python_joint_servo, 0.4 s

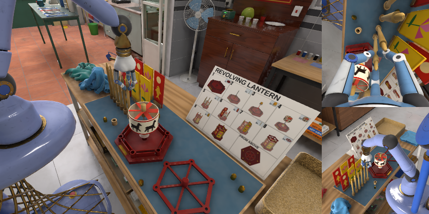R joints -37 26 -43 113 24 50 -10, 471 11 993, 0 0 -100, 99 -16 0, 8, tips 0 -11 146, 11 6 146, -10 6 146. Torso joints 577. Base. Camera 187 -594 1396, 49 61 -62, 80 -60 4
arm.servo_j([-0.644, 0.461, -0.759, 1.970, 0.415, 0.874, -0.179])
arm.gripper.move(0.008)
arm.move_thumb(0.000, -0.011, 0.146)
arm.move_index(0.011, 0.006, 0.146)
arm.move_middle(-0.010, 0.006, 0.146)
torso.move(0.577)
base.move(0.000, 0.000, 0.000)

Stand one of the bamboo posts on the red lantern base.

arm.servo_j([-0.663, 0.428, -0.779, 1.950, 0.381, 0.918, -0.151])
arm.gripper.move(0.000)
arm.move_thumb(0.000, 0.003, 0.138)
arm.move_index(-0.007, -0.004, 0.134)
arm.move_middle(0.008, -0.005, 0.134)
